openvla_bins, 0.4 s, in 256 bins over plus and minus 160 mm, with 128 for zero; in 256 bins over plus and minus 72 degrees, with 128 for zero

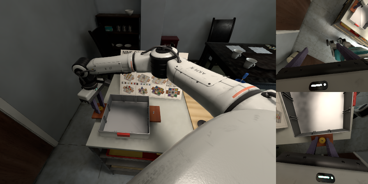R -208 88 608, 1 71 71, -32 67 -67, 36. L -396 105 1, 0 71 70, 82 -40 40, 128. Base. Head -34 45. Camera 572, 0 -71 -70

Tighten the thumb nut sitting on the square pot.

128 128 128 128 128 128 33 128 128 128 128 128 128 255 128 128 128 128 128
